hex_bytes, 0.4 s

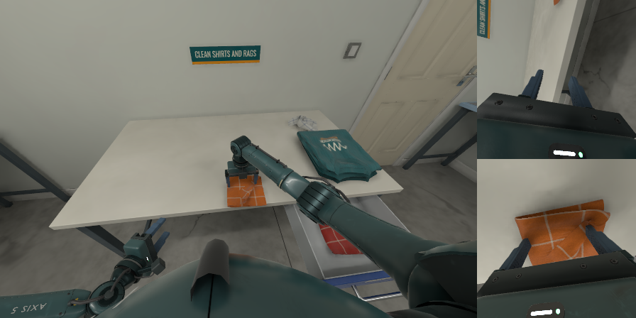R 16 561 449, 3 100 1, 99 -3 12, 108. L -253 535 232, 17 36 92, 6 93 -37, 51. Base. Head -7 43. Camera 1381, 0 68 73, 100 0 0

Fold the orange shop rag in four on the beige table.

7F57FC70280C7FE85333B8008008008008008008A2800800800800800
